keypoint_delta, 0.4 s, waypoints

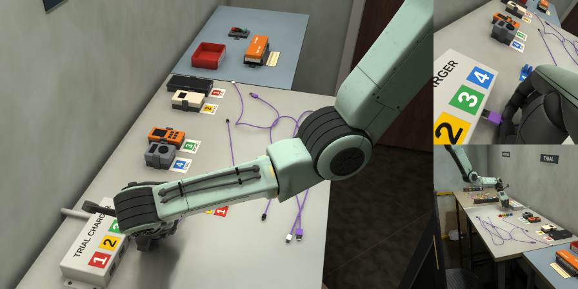R -145 753 608, -19 98 1, 34 6 94, 0, tips 20 47 129, 25 63 131, 8 54 76, -13 52 68. Base. Camera 1620, 0 62 78, 100 -1 0

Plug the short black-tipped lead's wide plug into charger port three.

R493499501499500500499501500t503508496i501491495m500500500r500500500 B500500500
